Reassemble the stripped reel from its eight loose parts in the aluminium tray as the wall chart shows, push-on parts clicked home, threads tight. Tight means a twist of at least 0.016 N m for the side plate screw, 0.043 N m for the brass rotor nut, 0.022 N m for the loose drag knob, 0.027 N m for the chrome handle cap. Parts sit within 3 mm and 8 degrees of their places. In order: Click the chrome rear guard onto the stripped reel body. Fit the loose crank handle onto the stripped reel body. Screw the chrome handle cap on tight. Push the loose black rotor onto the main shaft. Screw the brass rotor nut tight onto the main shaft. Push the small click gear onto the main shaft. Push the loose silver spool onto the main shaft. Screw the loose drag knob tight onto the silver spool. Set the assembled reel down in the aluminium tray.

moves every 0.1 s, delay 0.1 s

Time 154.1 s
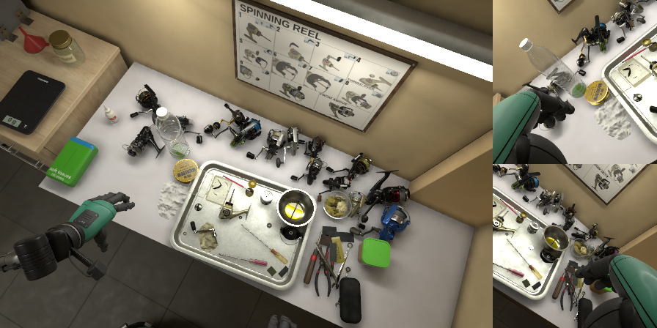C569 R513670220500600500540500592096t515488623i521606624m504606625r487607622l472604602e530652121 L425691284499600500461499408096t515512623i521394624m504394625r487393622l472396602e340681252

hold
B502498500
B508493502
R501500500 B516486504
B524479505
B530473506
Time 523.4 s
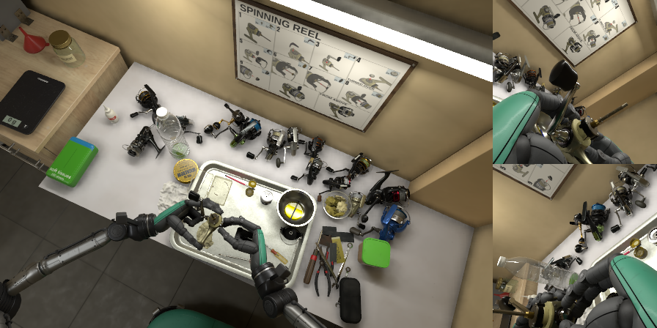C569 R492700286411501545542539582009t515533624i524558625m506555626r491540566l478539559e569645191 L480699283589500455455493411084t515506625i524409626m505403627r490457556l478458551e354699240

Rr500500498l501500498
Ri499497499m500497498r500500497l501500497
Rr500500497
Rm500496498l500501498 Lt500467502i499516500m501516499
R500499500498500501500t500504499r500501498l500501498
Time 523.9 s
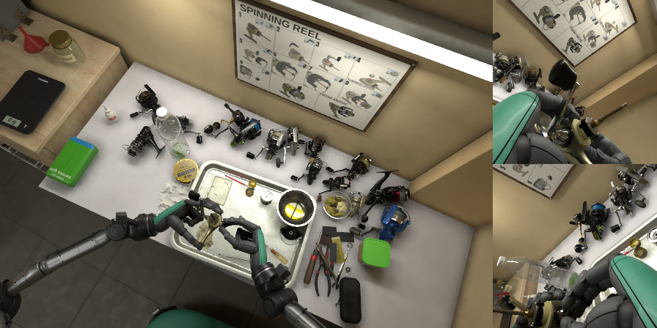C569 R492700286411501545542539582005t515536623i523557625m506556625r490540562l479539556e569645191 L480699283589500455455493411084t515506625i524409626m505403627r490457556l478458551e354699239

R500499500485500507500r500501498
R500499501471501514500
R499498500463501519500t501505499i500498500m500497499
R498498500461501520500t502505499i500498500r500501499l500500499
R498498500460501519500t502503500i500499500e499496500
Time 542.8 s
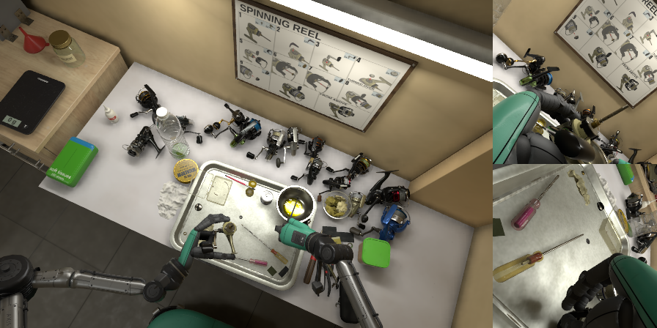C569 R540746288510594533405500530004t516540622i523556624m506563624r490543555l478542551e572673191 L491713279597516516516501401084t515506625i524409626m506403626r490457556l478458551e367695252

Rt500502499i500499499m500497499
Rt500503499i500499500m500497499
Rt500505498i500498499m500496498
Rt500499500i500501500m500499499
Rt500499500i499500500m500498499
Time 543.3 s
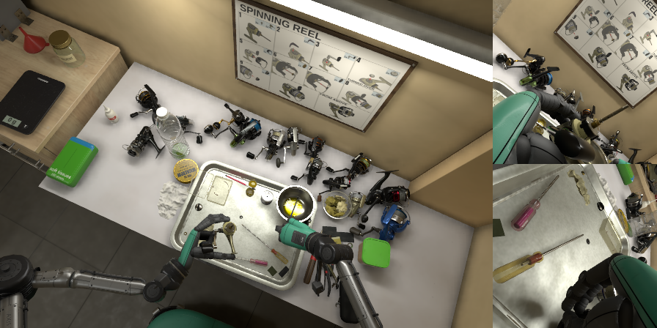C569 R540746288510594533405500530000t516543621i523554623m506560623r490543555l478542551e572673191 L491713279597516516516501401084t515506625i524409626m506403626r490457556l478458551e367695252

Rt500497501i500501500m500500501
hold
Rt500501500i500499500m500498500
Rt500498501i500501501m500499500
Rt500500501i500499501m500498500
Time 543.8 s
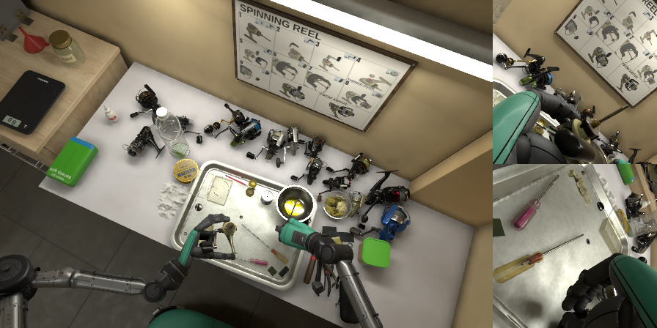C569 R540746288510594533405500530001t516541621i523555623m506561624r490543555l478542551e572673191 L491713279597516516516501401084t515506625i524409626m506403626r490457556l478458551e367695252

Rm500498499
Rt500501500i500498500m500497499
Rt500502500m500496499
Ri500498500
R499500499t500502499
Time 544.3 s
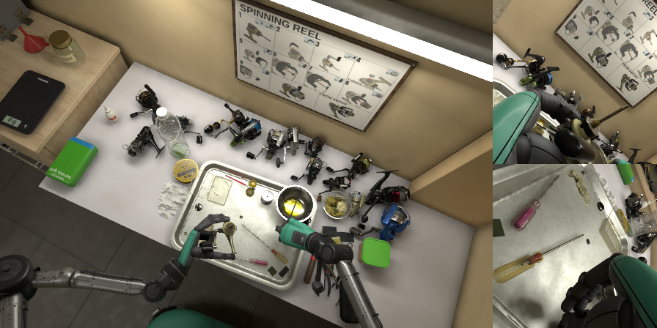C569 R540746288510594533405500530001t516541622i523554624m507560624r490543555l478542551e572673191 L491713279597516516516501401084t515506625i524409626m506403626r490457556l478458551e367695252

R498499496t500504499i500497499m499496499
R496499494t500503499i500498499
R495499493t500501500i500500499m500499500
R493497492t500501500i500498500m500499500
R492491491
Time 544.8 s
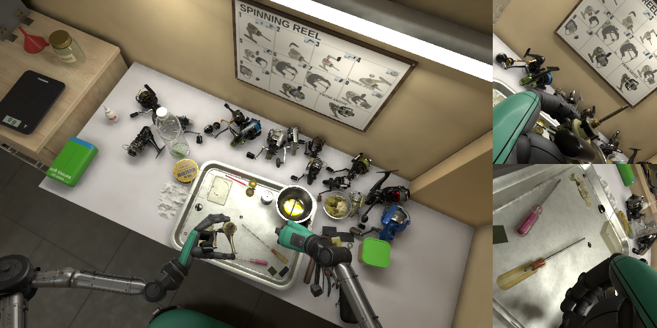C569 R539746286510594532405500530000t516543622i523553624m506557624r490543555l478542551e573672189 L491713279597516516516501401084t515506625i524409626m506403626r490457556l478458551e367695252

R492487490t499494502i500502501m500502501r500498505l501498504
R492485489t499499502i500498501m500498502r500497511l501497509
R492484489t499490502i500509501m500505502
R494483489t500487501i500514500m500510501
R496482490t500483500i500517500m500515500e504488490
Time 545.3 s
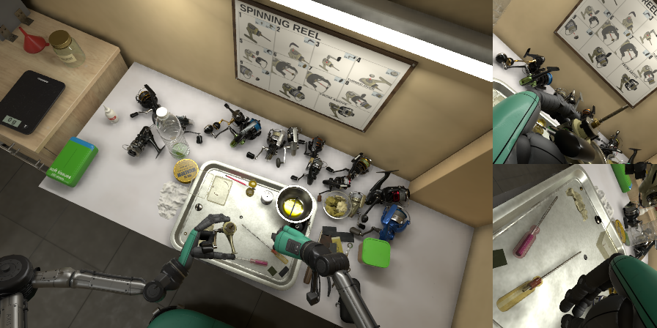C569 R535739281510594533405500530006t515536625i524556626m506559626r490540566l479539559e576669184 L491713279597516516516501401084t515506625i524409626m506403626r490457556l478458551e367695252

R498481490i500512500
R498483492
hold
R499497499
hold
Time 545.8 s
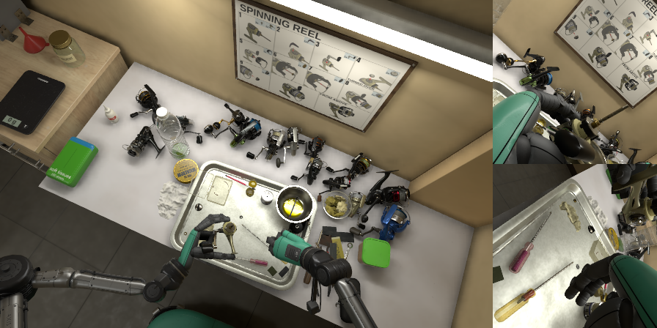C569 R533732277510594533405500530035t515522624i524571626m506572626r490540566l479539559e577665181 L491713279597516516516501401084t515506625i524409626m506403626r490457556l478458551e367695252

hold
hold
hold
R502499501502493500500t500502500i500497500m500498500
R505498503503486500500i500498500
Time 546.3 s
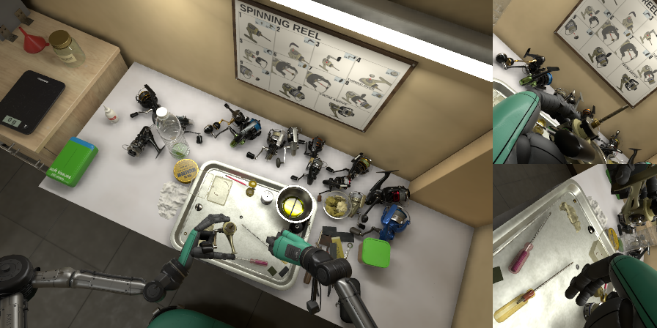C569 R533732277510594533404500530035t515522624i524571626m506572626r490540566l479539559e577666181 L491713279597516516516501401084t515506625i524409626m506403626r490457556l478458551e367695252

R506498504504482500500t501507499i500495499m500496499r500500499l500500499
R506499504504482500500t500502500m500497500r500499500l501500500
R506499504504482499500t500502500m500498500l501500500
R507499504504482499500t500508498i500495499m500496498r500500498l500500499
R507500504504481500500t499500500i500501500m500499499r500501500l500500501e495504512
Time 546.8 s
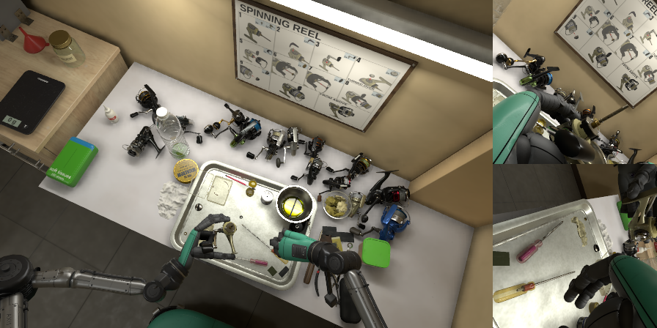C569 R536732279499591541400499499026t515526624i524566625m506568625r490540566l479539559e575670184 L491713279597516516516501401084t515506625i524409626m506403626r490457556l478458551e367695252

R507502504504482500500t500506499i500498500m500496499r500501499l500500499e494504513
R507505505504483499500t500497501i500502501m500501501r500500501l500500501e493505515
R508508506504484499500t501503500i500498500m500499500l500500499e492507516 Lt500467502
R508512506504484500500t500497501i500501500m500502501l500500501e490509518
R508513507504484500500i500501500
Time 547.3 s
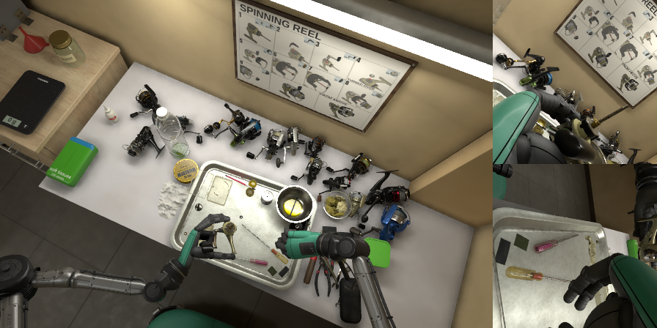C569 R539734282486588545405501469020t515530624i524565625m506565624r490540566l479539559e572673192 L491713279597516516516501401084t515506625i524409626m506403626r490457556l478458551e367696252

R508514506504484499500
R508514506503485499500
R505509504502490499500
hold
hold
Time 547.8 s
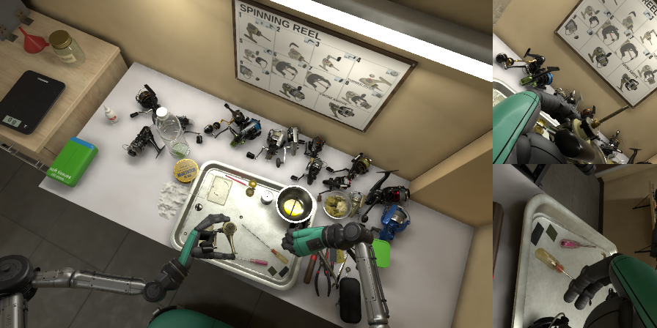C569 R542740285476586545414503448023t515528624i524566625m506567625r490540566l479539560e567677199 L491713279597516516516501401084t514505625i524409626m506403626r490457556l478458551e367695252

hold
R497504504500504500500
R494509508500506500500 Lt502467502
R494512509500505500500
R496510507
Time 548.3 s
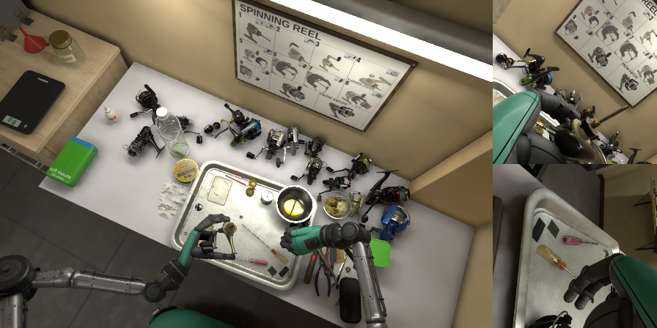C569 R541743287479586546412504453023t515528624i524566625m506567625r490540566l479539560e566679200 L491713279597516516516501401084t514505625i524409626m506403626r490457556l478458551e367695252

R497510505
R497509505
R498506503
hold
R500500500
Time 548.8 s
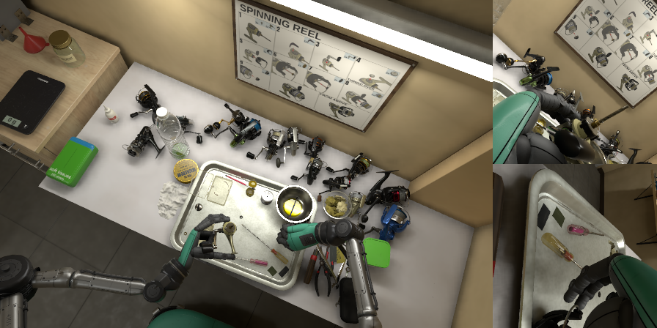C569 R540747289479586547411503454023t515528624i524566625m506567625r490540566l479539560e563681202 L491713279597516516516501401084t514505625i524409626m506403626r490457556l478458551e367695252

hold
hold
Rt500505500i500496500m500495500
hold
Rt500505500i500496500m500495500
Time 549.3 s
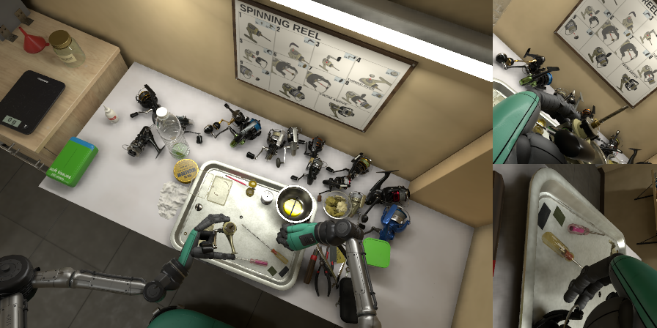C569 R540747289479586547411504454019t515530624i524564625m506564625r490540566l479539560e563681203 L491713279597516516516501401084t514505625i524409626m506403626r490457556l478458551e367695252

Rt500504500i500496500m500495500
Rt500504500i500496500m500495500
Rt500504500i500495500m500495500
Rt500504500i500495500m500495500
Rt500505500i500495500m500495500
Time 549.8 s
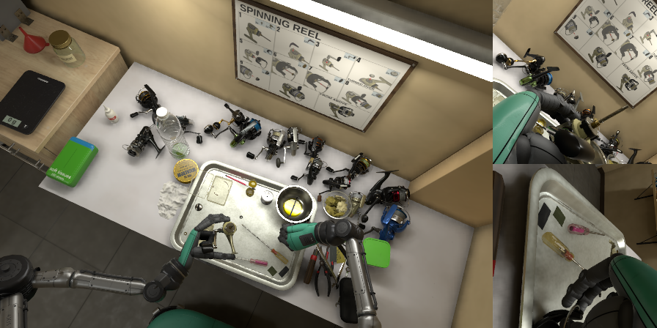C569 R540747289479586547411504454006t515536624i524558625m506557625r490540566l479539560e563681203 L491713279597516516516501401084t514505625i524409626m506403626r490457556l478458551e367695252

Rt500501500i500495500m500495500
Rt500502499i500499500m500498499
Rt501507497i499498498m500497497r500500499l500500499
Rt501513496i499497498m500496497r500500497l501500497
Rt501513496i499496498
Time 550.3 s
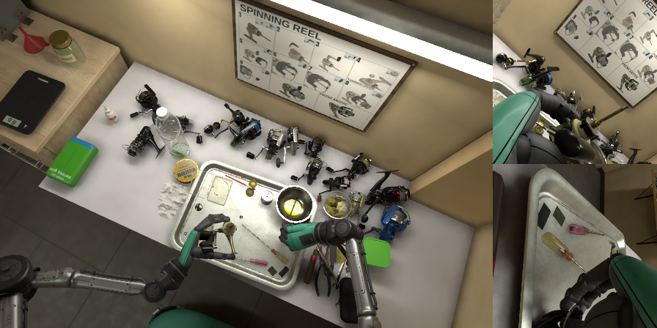C569 R540747289479586547411504454002t515537624i524555625m506554625r490540566l478539559e563681203 L491713279597516516516501401084t514505625i524409626m506403626r490457556l478458551e367695252

Rt501511496i499495498r500500497l501501497
Ri498494498m500495498r500500497l501500497
Rl500500498
Rr500500497l500500498 Lt503467502
hold
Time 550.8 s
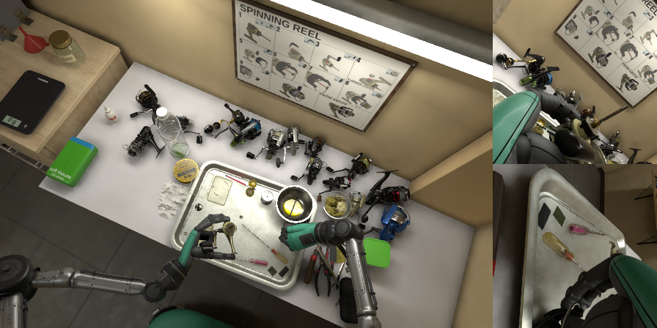C569 R540747289479586547411504454001t515539624i523556625m507554625r490540561l479539555e563681203 L491713279597516516516501401084t515505625i524409626m506403626r490457556l478458551e367695252

Rt501510497i499494498r500501497l500501498
hold
hold
Rt502516494i498491497m499493496r500501499l500501499
Rt502520492i498489496m499490495
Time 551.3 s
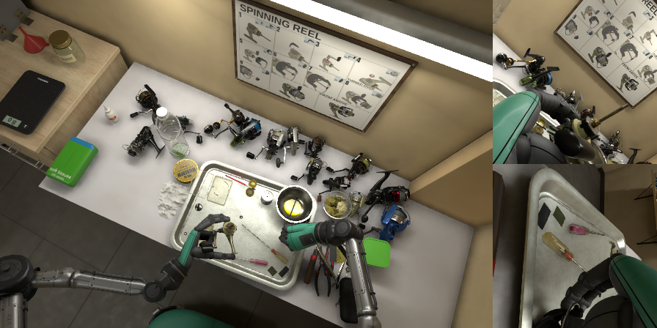C569 R540747289479586547411504454001t515539624i524555625m507554625r490541558l479541553e563681203 L491713279597516516516501401084t516506625i524409626m506403626r490457556l478458551e367695252

R499499498t502521492r499501499l500501499
R497499496t502521491i498489495r499501499
R496499495i497489495 Lt500467502
R495498494
R494498492
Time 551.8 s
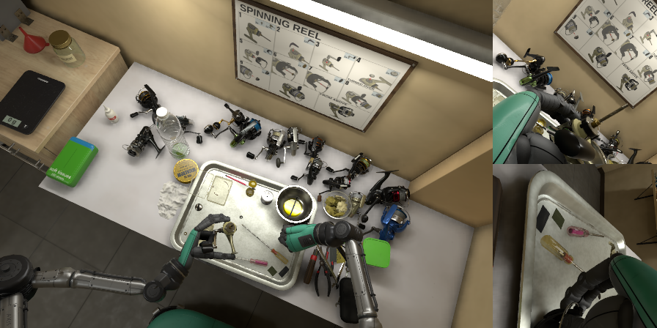C569 R539747288479586547411504454000t515540624i524555625m507553625r490542557l478542552e565681201 L491713279597516516516501401084t515506625i524409626m506403626r490457556l478458551e367695252

R492498489e509494490
R491497488
R491494489
R491489491
R492486493
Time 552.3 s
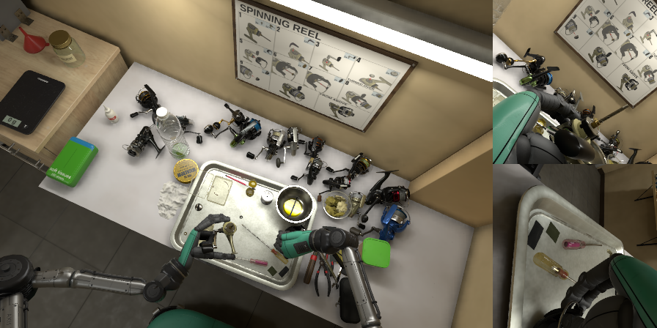C569 R535745283479586547411504454000t515540624i523556625m507553625r490542557l478542552e569678196 L491713279597516516516501401084t515506625i524409626m506403626r490457556l478458551e367695252

R493482495
R493478497
R494474498
R496470499e503486497
R497468500e502484498
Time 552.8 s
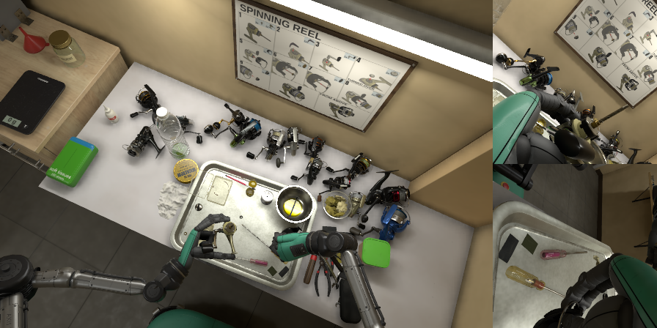C569 R531735281479586547411504454000t515540624i523556625m507553625r490542557l478542552e571673193 L491713279597516516516501401084t515506625i524409626m506403626r490457556l478458551e367695252

R497468500
R498479500
hold
hold
hold
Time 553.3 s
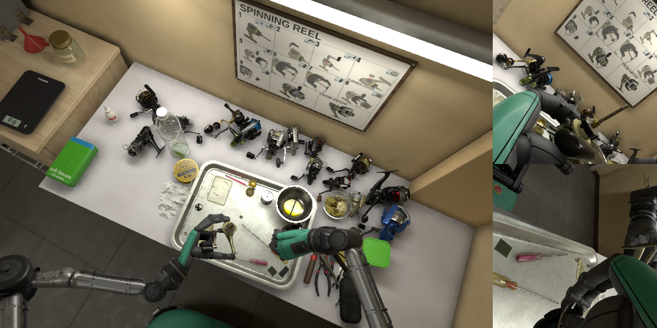C569 R530724281479586547411504454000t515540624i523556625m507553625r490542557l478542552e571670193 L491713279597516516516501401084t515506625i524409626m506403626r490457556l478458551e367695252

hold
R497482499499507501500
R495465499498514503500
R494455498498518504500e509482483
R494456497497519504500
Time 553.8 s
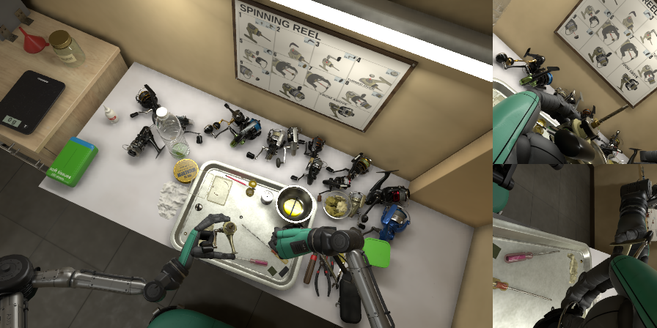C569 R529716281483586548406501465000t515540624i523556625m507553625r490542557l478542552e574666189 L491713279597516516516501401084t515506625i524409626m506403626r490457556l478458551e367695252

R492458498497518504500
R490459500498518505500
R488463500498518505500
R485464501498518504500e501481491
R482468502497518504500
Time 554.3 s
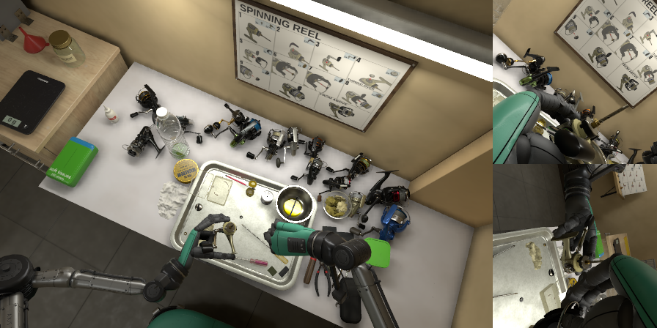C569 R525696281491587548400492496000t515540624i523556625m507553625r490542557l478542552e576658183 L491713279597516516516501401084t515506625i524409626m506403626r490457556l478458551e367696252

R478471503497518504500
R475476504497518504500
R473478505498518504500
R471481506498518504500t502519492i498487495r500501499l500500499
R469483506498518504500
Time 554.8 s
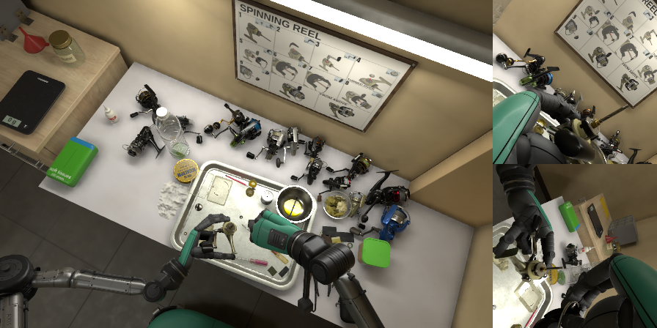C569 R513683283500590545405486527000t515540624i523556625m507553625r490542557l478542552e573649184 L491713279597516516516501401084t515506625i524409626m506403626r490457556l478458551e367696252

R469486505498518504500e487473508
R471489505498517504500e485470507
R475495504499511503500
R477501504
R480508503
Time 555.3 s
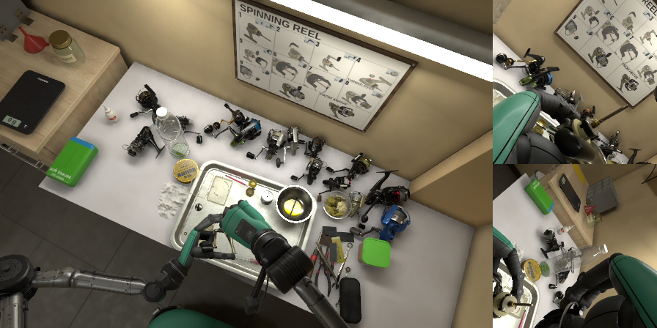C569 R499678286505591541415482550000t515540624i525555625m507553625r490543556l478542551e566638189 L491713279597516516516501401084t515506625i524409626m506403626r490457556l478458551e367695252

R483509503
R490507501
R496502500
hold
hold
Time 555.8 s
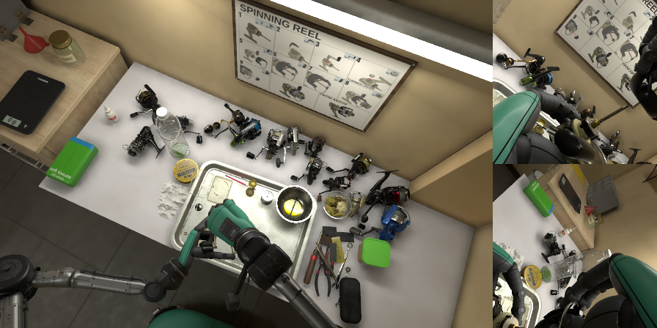C569 R493681287505591541416482550000t515540624i525555625m507553625r490543556l478542551e564637192 L491713279597516516516501401084t515506625i524409626m506403626r490457556l478458551e367695252

hold
R497502500501500502500
R495504500502500504500
R495507500
R497509500
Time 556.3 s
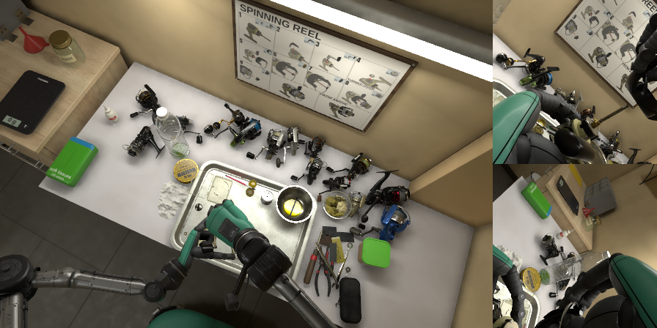C569 R492682287502591542416478550000t515540624i525555625m507553625r490543556l478542551e565638192 L491713279597516516516501401084t515506625i524409626m506403626r490457556l478458551e367695252

R497511500
R498511500e497497502
Re498496500
R499502500
Lt500467502
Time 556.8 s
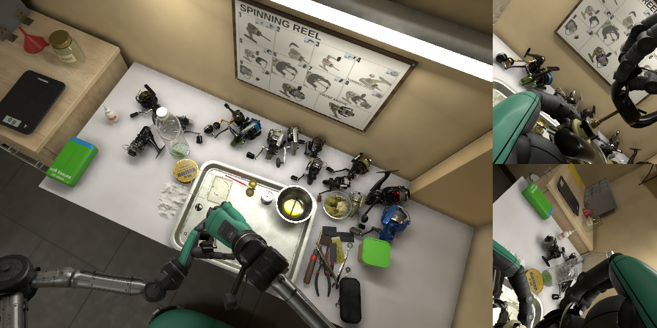C569 R491687288502591542416478550000t515540624i524555625m507553625r490543556l478542551e564638193 L491713279597516516516501401084t515506625i524409626m506403626r490457556l478458551e367695252

hold
hold
R501500500500501500500
R501502500499501501500
R500503500
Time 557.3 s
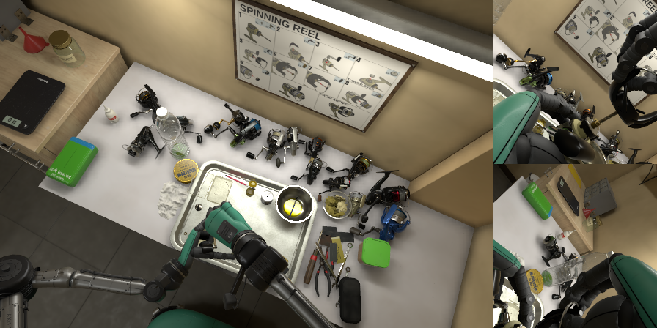C569 R491687288502591542417478551000t515540624i524555625m507553625r490543556l478542551e564638193 L491713279597516516516501401084t514505625i524409626m506403626r490457556l478458551e367695252

R499504500
R499505500
R499506499t503519492m499492496
R499505499
R499505500
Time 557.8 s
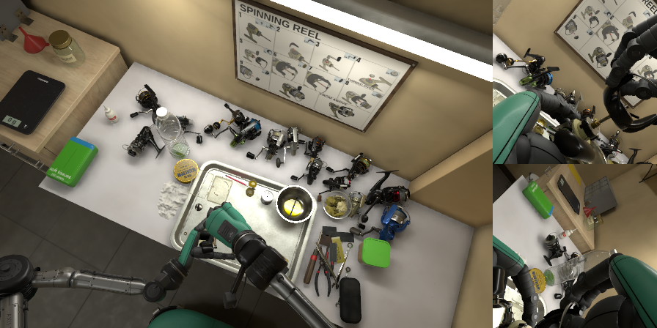C569 R491690288501591542417478551000t515540624i525555625m507553625r490543556l478542551e564638193 L491713279597516516516501401084t514505625i524409626m506403626r490457556l478458551e367695252

R499503500
hold
hold
R499503499501500500500
R499506499
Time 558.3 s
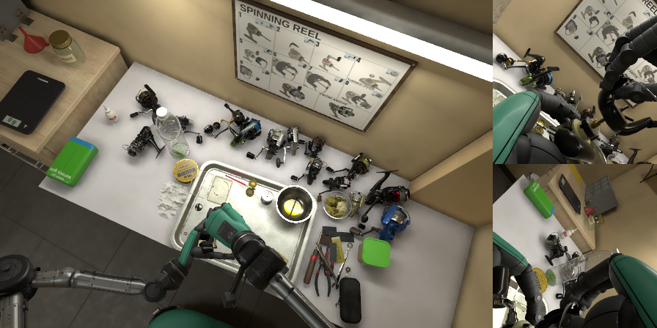C569 R490691288501591542417478551000t515540624i525555625m507553625r490543556l478542551e564639194 L491713279597516516516501401084t514505625i524409626m506403626r490457556l478458551e367695252

R498508500501500499500
R498507500 Lt502467502
R498507500
R499507500
R499504500
